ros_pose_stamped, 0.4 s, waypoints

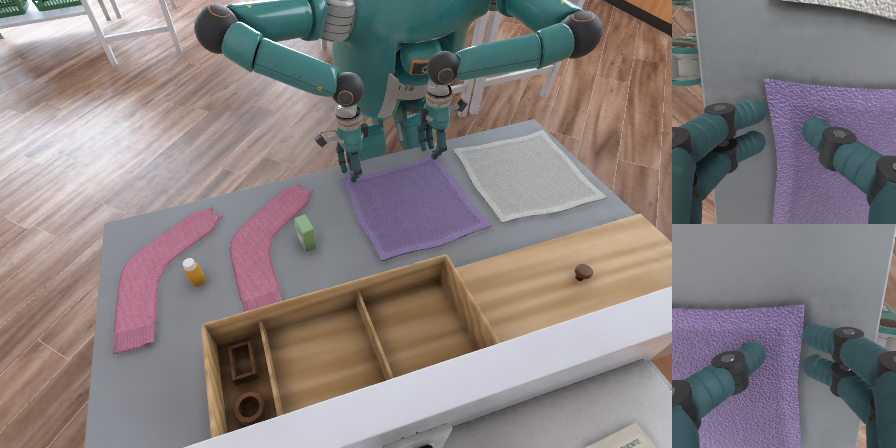R 358 -284 39, 2 0 -100, -100 -2 -2, 24, tips 0 -21 146, 12 20 146, -12 20 146. L 347 -53 38, 0 0 -100, 100 2 0, 24, tips 0 21 145, 12 -20 146, -12 -20 146. Base. Camera 1133 -517 767, -64 15 -75, 29 96 -5
right_pose: {position: {x: 0.3585, y: -0.2840, z: 0.0391}, orientation: {x: -0.715, y: 0.699, z: -0.007, w: 0.007}}
right_gripper: {position: 0.0241}
right_thumb: {thumb_x: 0.0000, thumb_y: -0.0211, thumb_z: 0.1456}
right_index: {index_x: 0.0115, index_y: 0.0200, index_z: 0.1465}
right_middle: {middle_x: -0.0115, middle_y: 0.0200, middle_z: 0.1465}
left_pose: {position: {x: 0.3471, y: -0.0527, z: 0.0377}, orientation: {x: -0.699, y: -0.715, z: -0.002, w: 0.001}}
left_gripper: {position: 0.0235}
left_thumb: {thumb_x: 0.0000, thumb_y: 0.0208, thumb_z: 0.1455}
left_index: {index_x: 0.0115, index_y: -0.0198, index_z: 0.1464}
left_middle: {middle_x: -0.0115, middle_y: -0.0198, middle_z: 0.1464}
base: {forward: 0.0000, left: 0.0000, turn_left: 0.000}

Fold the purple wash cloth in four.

right_pose: {position: {x: 0.3585, y: -0.2840, z: 0.0151}, orientation: {x: -0.715, y: 0.699, z: -0.007, w: 0.007}}
right_gripper: {position: 0.0243}
right_index: {index_x: 0.0115, index_y: 0.0204, index_z: 0.1466}
right_middle: {middle_x: -0.0115, middle_y: 0.0204, middle_z: 0.1466}
left_pose: {position: {x: 0.3465, y: -0.0546, z: 0.0137}, orientation: {x: -0.699, y: -0.715, z: -0.001, w: -0.003}}
left_gripper: {position: 0.0242}
left_thumb: {thumb_x: 0.0000, thumb_y: 0.0210, thumb_z: 0.1453}
left_index: {index_x: 0.0115, index_y: -0.0204, index_z: 0.1461}
left_middle: {middle_x: -0.0115, middle_y: -0.0204, middle_z: 0.1461}
base: {forward: -0.0002, left: 0.0000, turn_left: 0.000}
